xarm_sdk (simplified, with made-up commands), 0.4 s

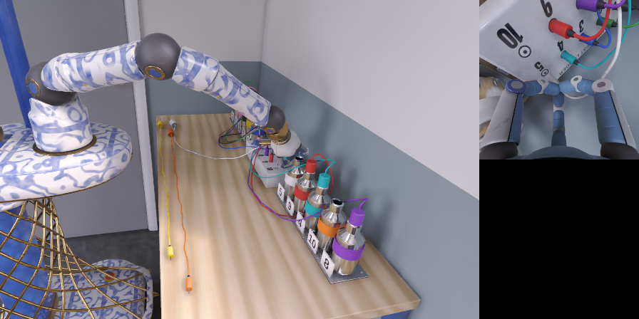R 747 -44 96, 54 44 -72, 65 33 69, 1, tips 0 -7 130, 9 3 132, -9 4 132. Base. Camera 319 -874 559, 25 85 -47, 97 -25 6
arm.set_servo_cartesian([747.4, -44.4, 96.3, 136.3, -6.0, 122.6])
arm.set_gripper_position(9)
arm.move_thumb(0.0, -7.1, 130.1)
arm.move_index(8.9, 3.5, 132.4)
arm.move_middle(-8.6, 4.1, 132.0)
base.move(0.0, 0.0, 0.0)

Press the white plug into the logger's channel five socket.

arm.set_servo_cartesian([747.7, -44.3, 90.4, 136.3, -6.0, 122.6])
arm.set_gripper_position(0)
arm.move_thumb(0.0, -5.2, 129.3)
arm.move_index(2.1, 1.1, 127.6)
arm.move_middle(-0.6, 0.4, 127.0)
base.move(0.0, 0.1, 0.0)
